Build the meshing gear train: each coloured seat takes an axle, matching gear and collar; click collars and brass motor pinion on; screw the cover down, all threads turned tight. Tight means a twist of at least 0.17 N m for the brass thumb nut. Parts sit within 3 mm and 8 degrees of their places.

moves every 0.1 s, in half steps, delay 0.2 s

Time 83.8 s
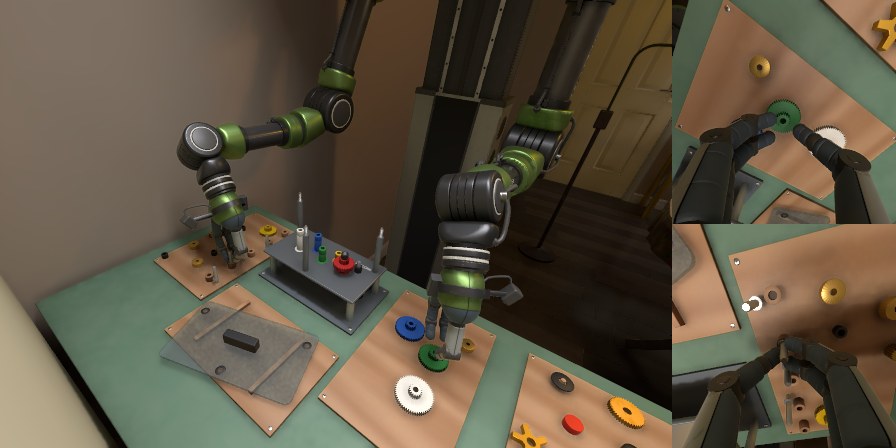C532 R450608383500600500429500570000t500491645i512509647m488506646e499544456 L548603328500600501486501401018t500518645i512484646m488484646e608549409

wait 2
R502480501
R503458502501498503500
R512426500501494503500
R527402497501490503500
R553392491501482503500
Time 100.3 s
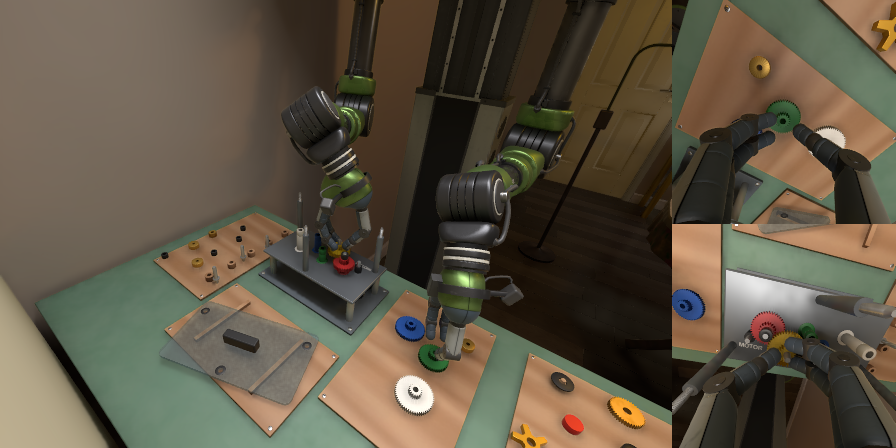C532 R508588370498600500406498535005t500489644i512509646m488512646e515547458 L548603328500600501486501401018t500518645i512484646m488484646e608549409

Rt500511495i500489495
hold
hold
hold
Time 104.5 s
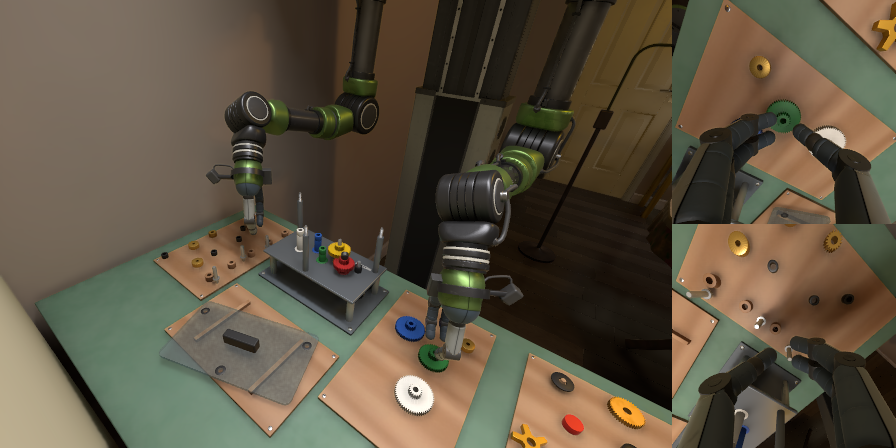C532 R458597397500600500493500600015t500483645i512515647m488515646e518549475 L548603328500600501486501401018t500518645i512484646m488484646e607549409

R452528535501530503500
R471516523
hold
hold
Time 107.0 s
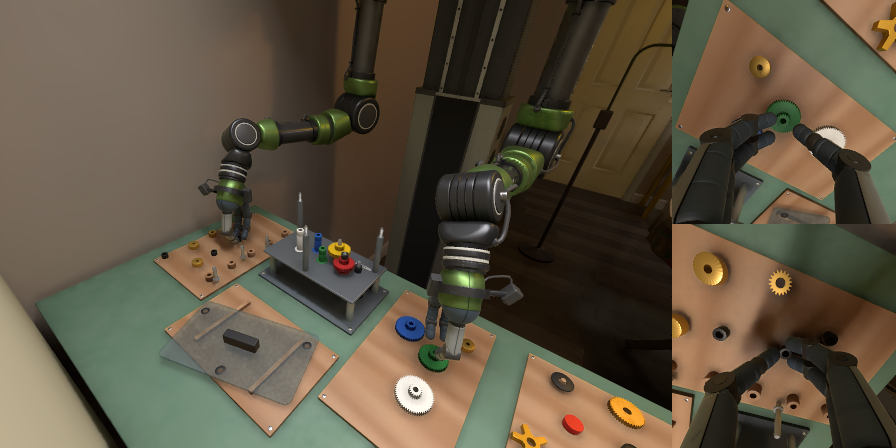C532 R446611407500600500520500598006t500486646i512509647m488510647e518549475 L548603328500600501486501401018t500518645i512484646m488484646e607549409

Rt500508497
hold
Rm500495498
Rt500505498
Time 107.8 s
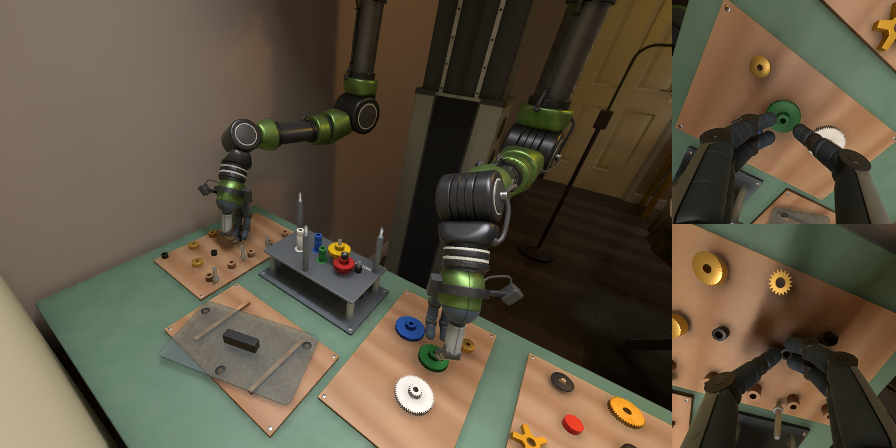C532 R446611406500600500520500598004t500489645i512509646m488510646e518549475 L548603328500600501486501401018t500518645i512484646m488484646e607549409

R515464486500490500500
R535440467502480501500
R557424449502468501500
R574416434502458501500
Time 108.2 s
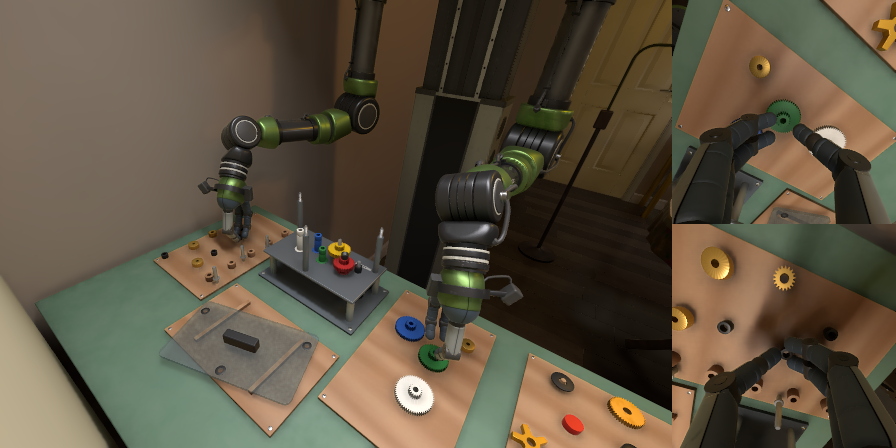C532 R448607404500600500516500599004t500489645i512509646m488510646e518549475 L548603328500600501486501401018t500518645i512484646m488484646e607549409

R585414429502452501500
R592418428503450499500
R595424430503450499500
R598432434501450498500
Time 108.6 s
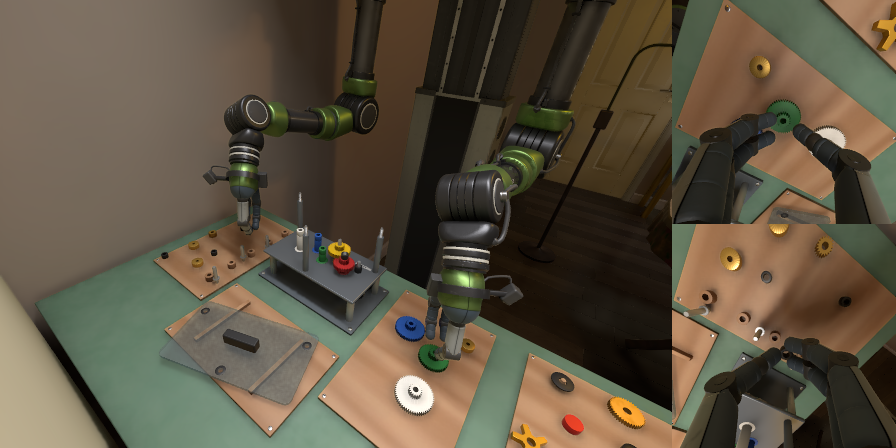C532 R460594393499600502491498600004t500489645i512509646m488510646e517549474 L548603328500600501486501401018t500518645i512484646m488484646e607549409

R600436438501448498500
R606442443501448498500
R610446445503448499500
R614456450503448499500
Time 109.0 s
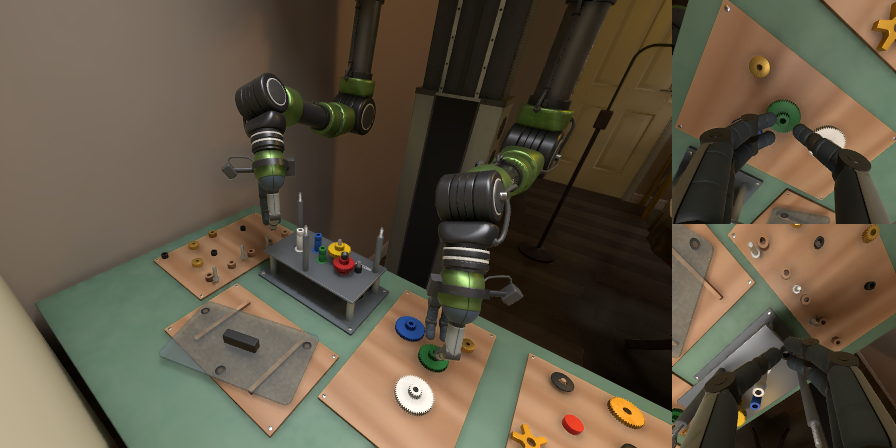C532 R476583383498600502463497593004t500489645i512509646m488510646e515548469 L548603328500600501486501401018t500518645i512484646m488484646e607549409

R617462452502450501500
R620474456500450500500
R619488462501454498500
R594508473501462498500
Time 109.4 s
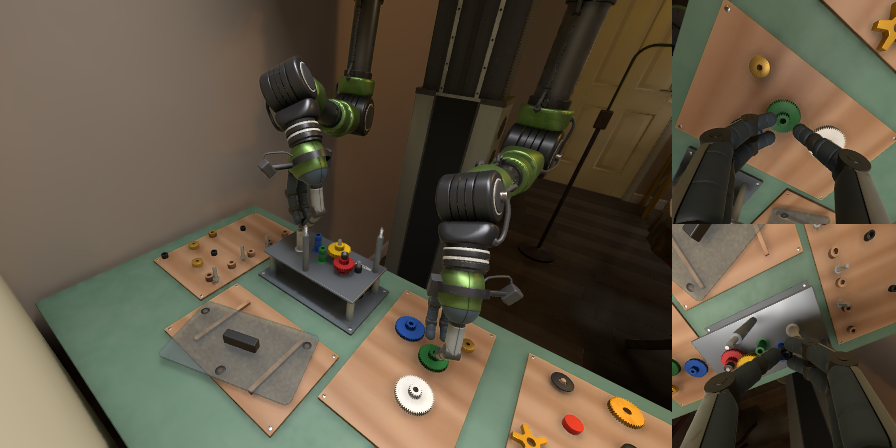C532 R495577374496600503439495579004t500489645i512509646m488510646e515548464 L548603328500600501486501401018t500518645i512484646m488484646e607549409

R565524484501474498500
R536524493500486500500
hold
hold
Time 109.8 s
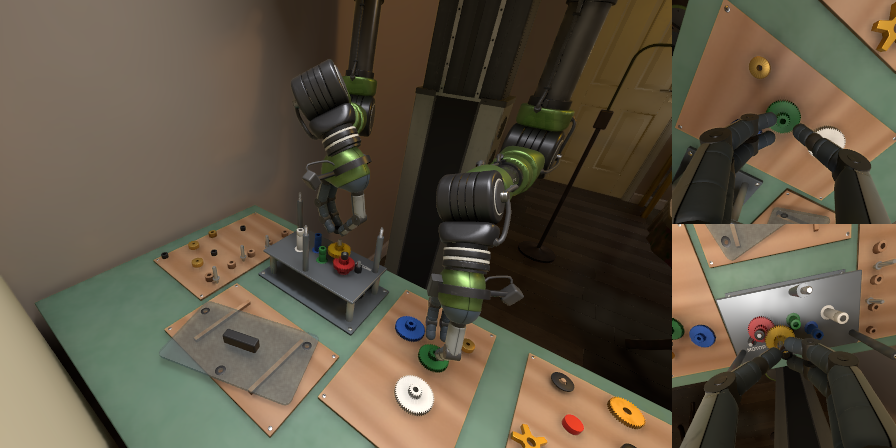C532 R507579370496600503426495567004t500489645i512509646m488510646e516547461 L548603327500600501486501401018t500518645i512484646m488484646e608549409

hold
hold
R499504502498500499500
R498510503
R498514503
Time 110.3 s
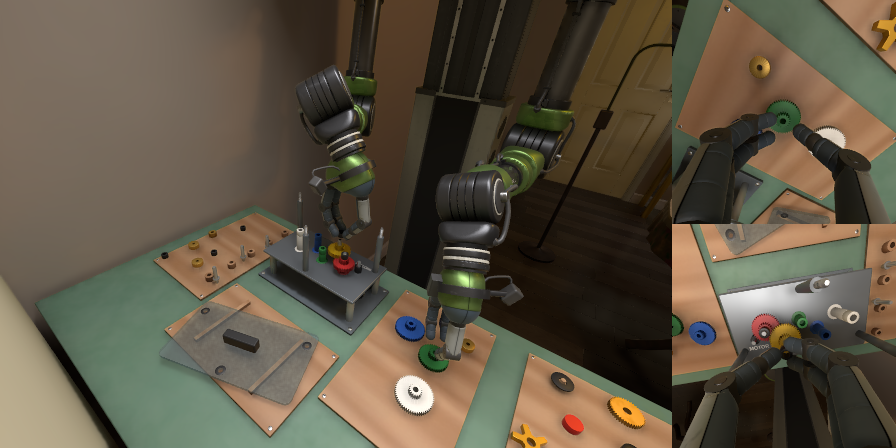C532 R508580370496600503425495566004t500489645i512509646m488510646e516547461 L548603328500600501486501401018t500518645i512484646m488484646e608549409

R499514502498500499500
R499514502
R501514503
R501514503
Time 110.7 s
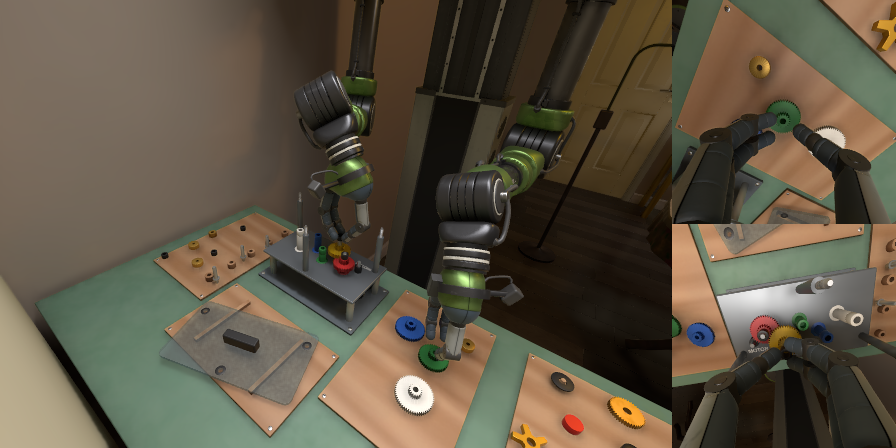C532 R508582370497600502425496566004t500489645i512509646m488510646e516547462 L548603328500600501486501401018t500518645i512484646m488484646e608549409

R501510503
R502506501
hold
hold
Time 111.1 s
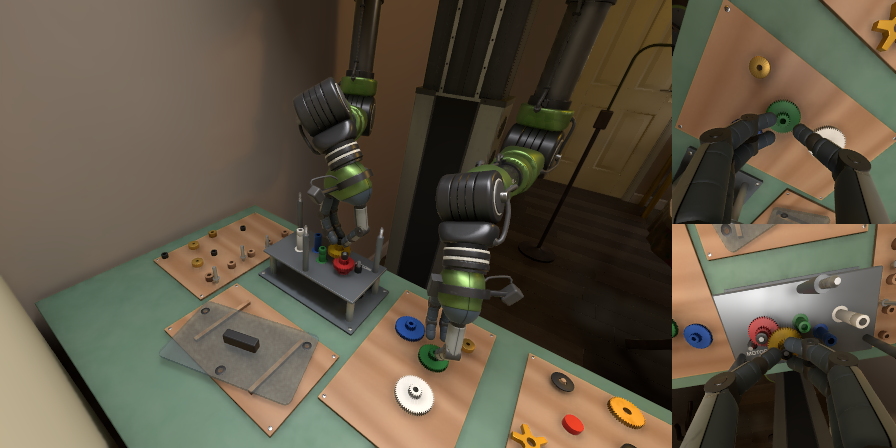C532 R508584371497600502425496566004t500489645i512509646m488510646e517548463 L548603328500600501486501401018t500518645i512484646m488484646e608549409

hold
Rt500504498i500497499m500496498
Rt500501500i500499500m500499500
Rt500499500i500501500m500501500
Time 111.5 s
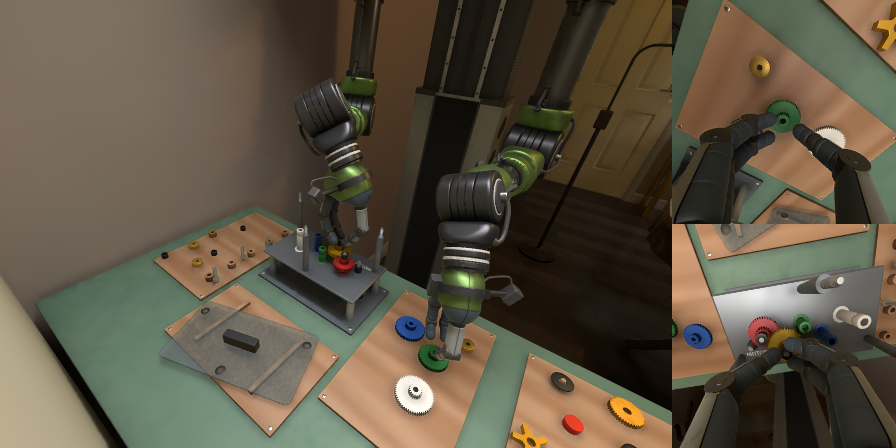C532 R508585370497600502425496566004t500489645i512509646m488510646e517548463 L548603328500600501486501401018t500518645i512484646m488484646e607549409

Rt500498500i500502500m500502500
Rt500497500i500503500m500503500
hold
Rt500499500
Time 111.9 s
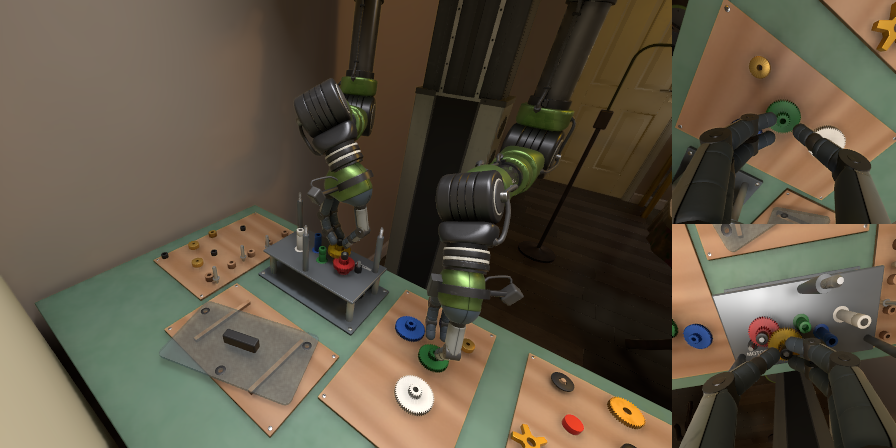C532 R508585370497600502425496566008t500486645i512511646m488512646e517548463 L548603328500600501486501401018t500518645i512484646m488484646e607549409

hold
hold
R499498502i500501500m500501500
R499496502i500502500
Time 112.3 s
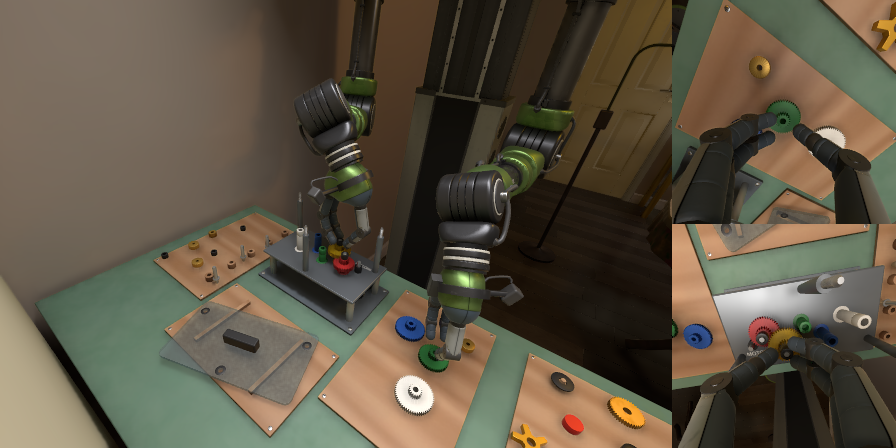C532 R508585370497600502425496566011t500485645i512513647m488514647e517548463 L548603328500600501486501401018t500518645i512484646m488484646e608549409

R501490503t500499500m500501500
R501482503
R501478505499500497500
R502478508498500496500
R502484513497500494500
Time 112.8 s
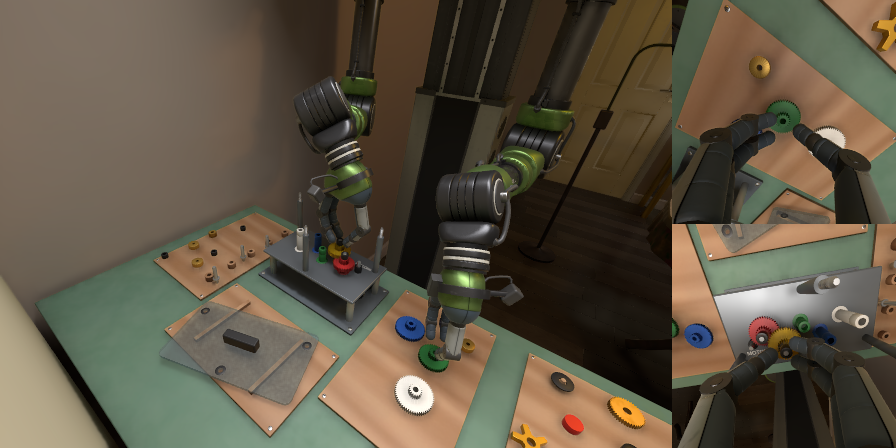C532 R508583371497600502425496566013t500484645i512514647m488514647e517547463 L548603328500600501486501401018t500518645i512484646m488484646e608549409

R502490513
R501496510498500496500
hold
hold
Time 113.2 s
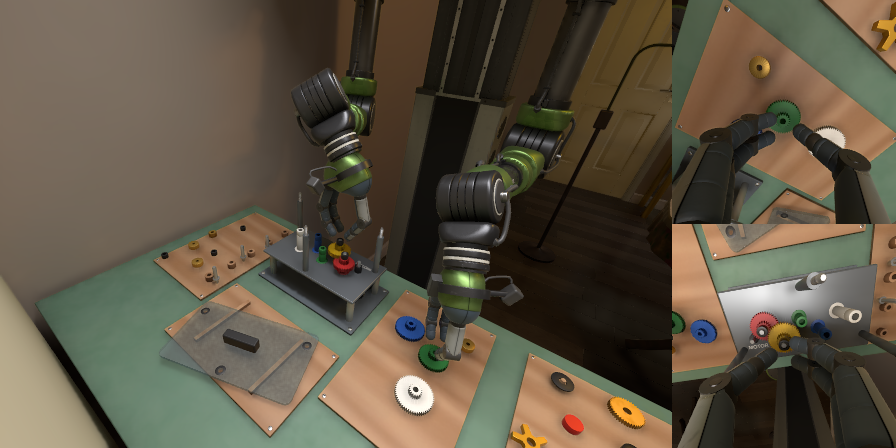C532 R508581372499600500425499566013t500484645i512514647m488515647e517548464 L548603328500600501486501401018t500518645i512484646m488484646e608549409

hold
R501500503t500504500i500495500m500495500
hold
R501502503i500495500m500495500
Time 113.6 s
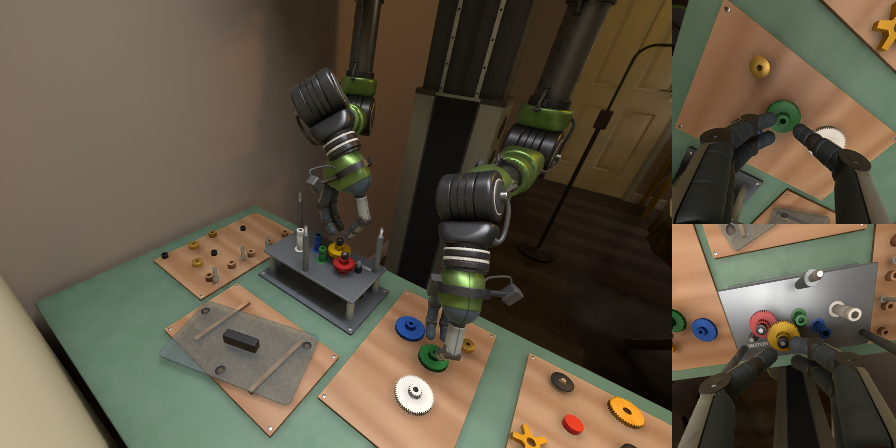C532 R508581372500600500425500566012t500485645i512514647m488514647e517548464 L548603328500600501486501401018t500518645i512484646m488484646e607549409

R501504503t500504501i500495500m500494500
R501506503t500504501i500495500m500495500
R501506503t500505500i500495500m500495500
R501510503t500502499i500499499m500498499
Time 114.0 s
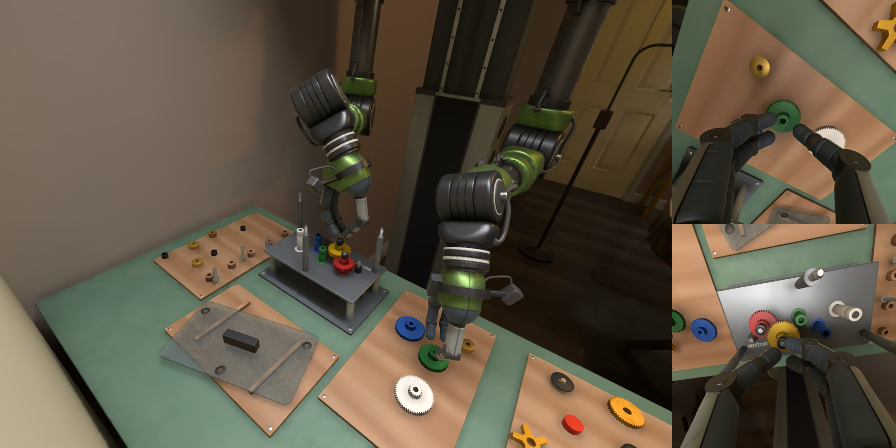C532 R508581372500600500425500566000t500490646i512508647m488507647e517548465 L548603328500600501486501401018t500518645i512484646m488484646e607549409

R500514504t500505498i500496499m500496499
R498520503t500507497i500495498m500494498
R497526505
R497532505m500496498
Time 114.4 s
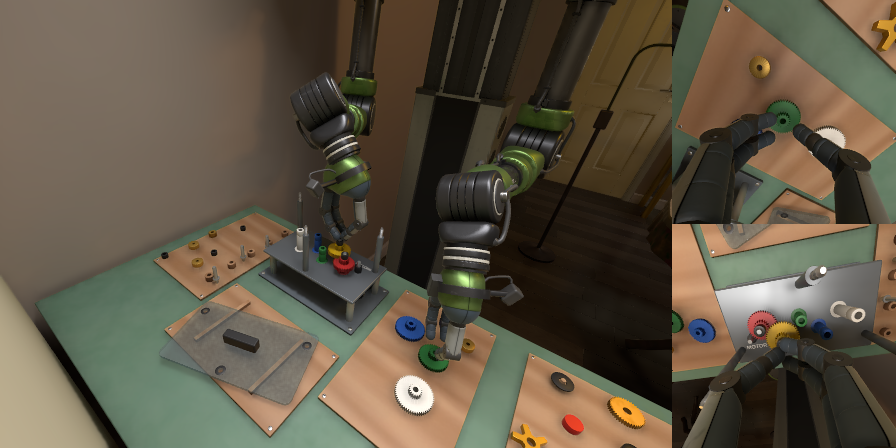C532 R508582372500600500425500566000t500493645i512504645m488504646e517548465 L548603328500600501486501401018t500518645i512484646m488484646e607549409

R496538507
R497526505
R500512504
R501500503
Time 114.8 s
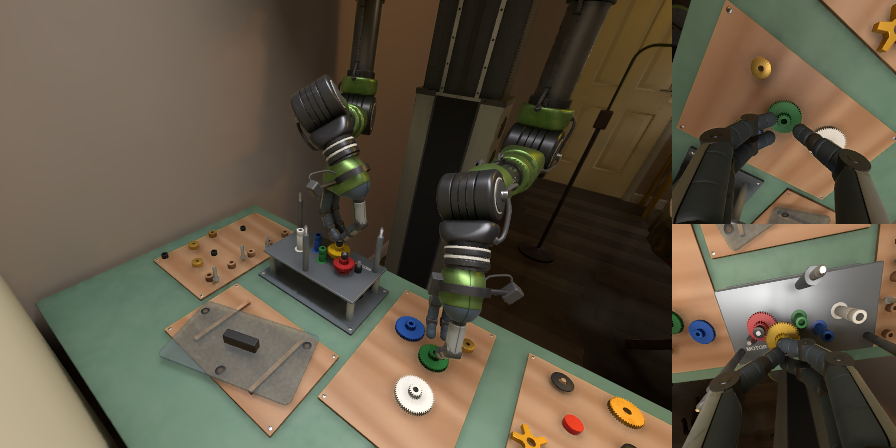C532 R508583372500600498425501566000t500492645i512504644m488501645e517548466 L548603328500600501486501401018t500518645i512484646m488484646e607548409

R502490501
R502488501
hold
R502492504
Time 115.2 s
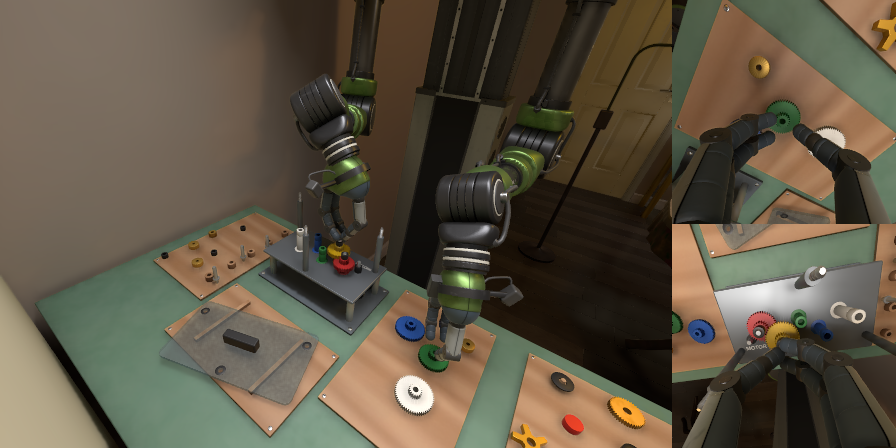C532 R508583372500600500425500566000t500493645i512505646m488502645e517548465 L548604327500600501486501401018t500518645i512484646m488484646e607549409

hold
hold
hold
R496486502500504500500t500503498i500498499m500498499
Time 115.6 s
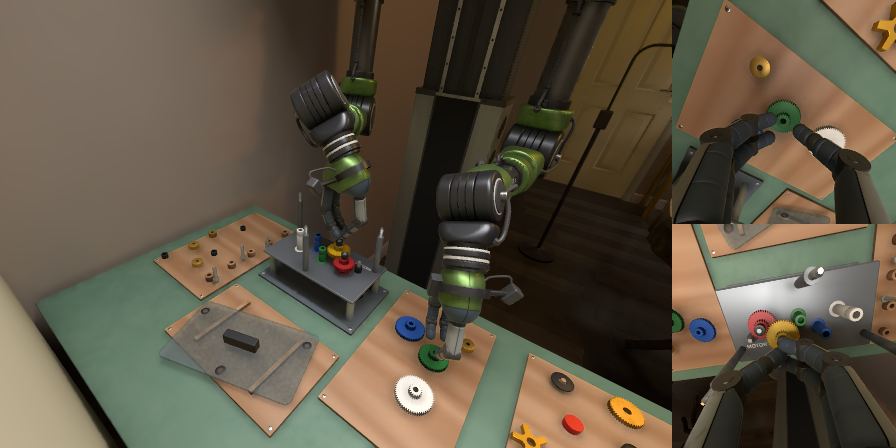C532 R508582373500600500425500566000t500495645i512503646m488502646e517548465 L548603328500600501486501401018t500518645i512484646m488484646e608549409

R489476507500508500500t500498500i500503500m500504500
R471472518500518500500t500492501i500509501m500510501
R455476527500528500500t500490501i500511501m500511501
R437486533500540500500
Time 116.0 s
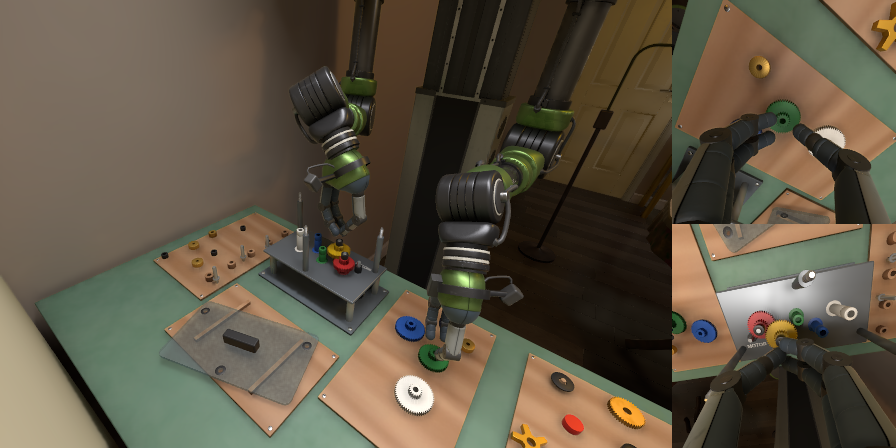C532 R506579373500600500428500569000t500492645i512506646m488506646e517548465 L548603327500600501486501401018t500518645i512484646m488484646e607549409

R428494533500546500500t500496500
R424502528500548500500
R424508524500550500500
R426512517500550500500
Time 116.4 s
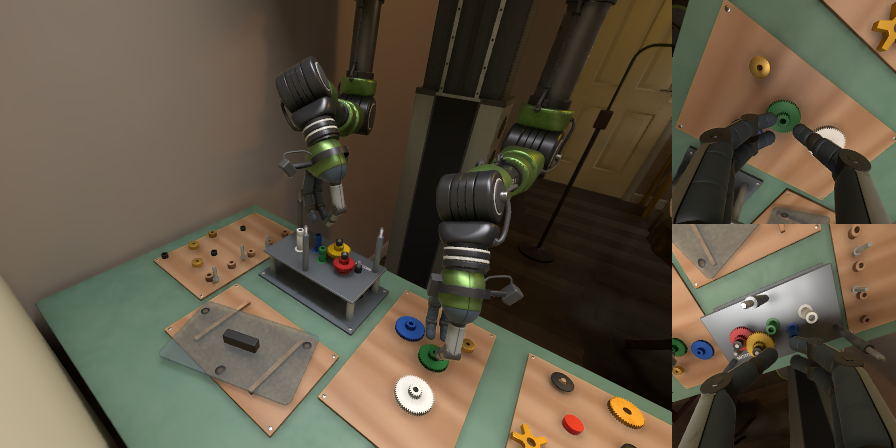C532 R495578378501600500446500584013t500484645i512514647m488514647e517548469 L548603328500600501486501401018t500518646i512484646m488484646e608549409

R425516510501550503500
R427520502501550503500
R427524495501550503500
R426528488499550502500
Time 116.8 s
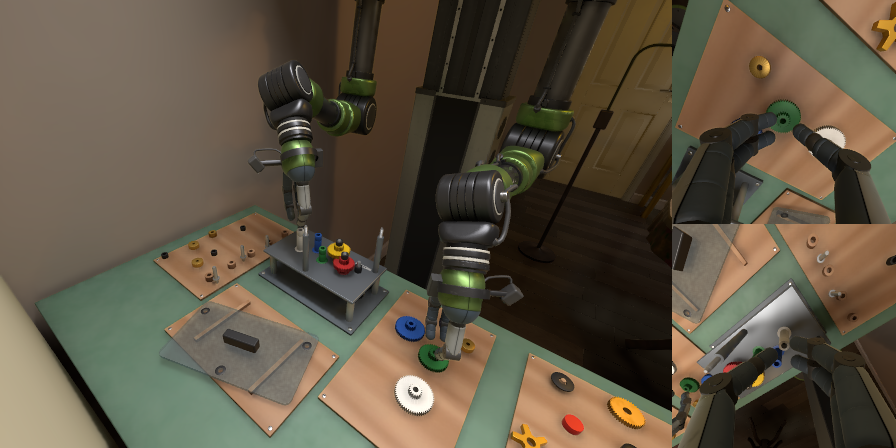C532 R485580380501600500468500595013t500484645i512515647m488514647e517548470 L548603328500600501486501401018t500518645i512484646m488484646e607549409

R426532481499550502500
R424536475499550502500
R425540471500548500500
R419540468500548500500
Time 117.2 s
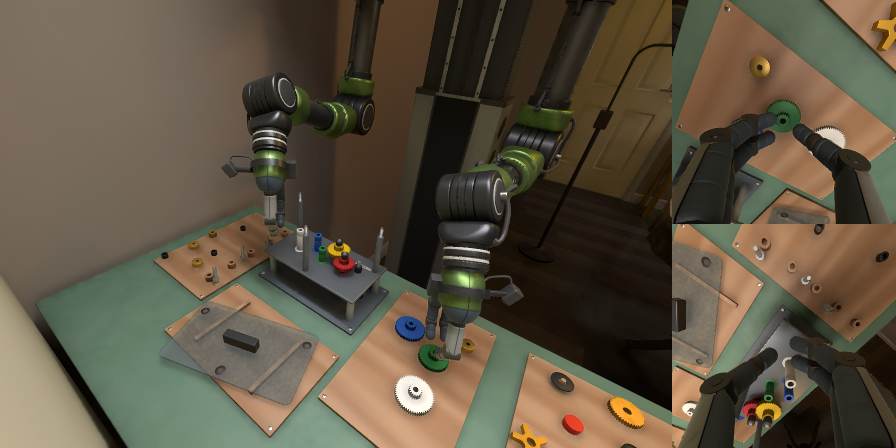C532 R471585377501600500499500600013t500484645i512515647m488514647e514548467 L548603328500600501486501401018t500518645i512484646m488484646e607549409

R418542467499548502500
R413542466499548502500
R413542471499546502500
R422534479499540502500
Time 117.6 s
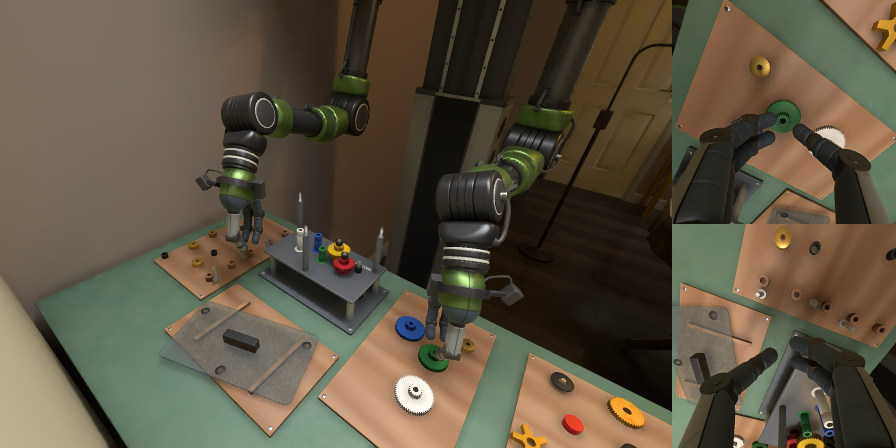C532 R458592371501600500526500597013t500484645i512515647m488514647e509546460 L548603328500600501486501401018t500518645i512484646m488484646e608549409

R438526488499530502500
R462514494
hold
hold
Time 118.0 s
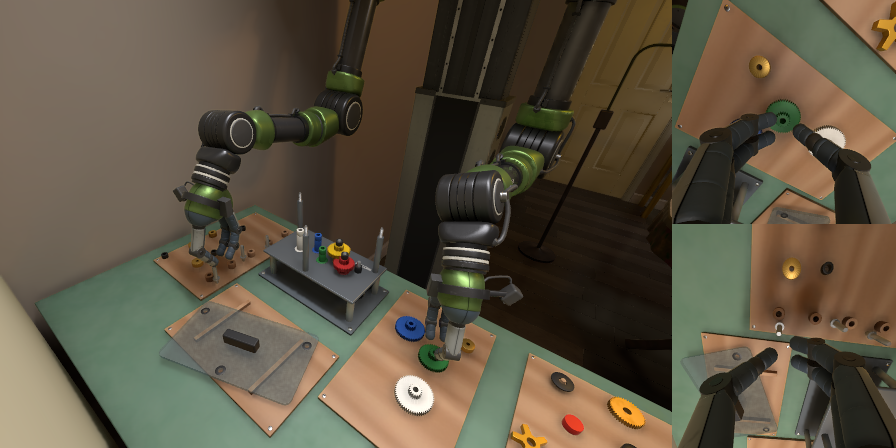C532 R446597368501600500544500590013t500484645i512515647m488514647e504545455 L548603328500600501486501401018t500518645i512484646m488484646e608549409

hold
hold
R502508501502500501500
R503516499
R503528499
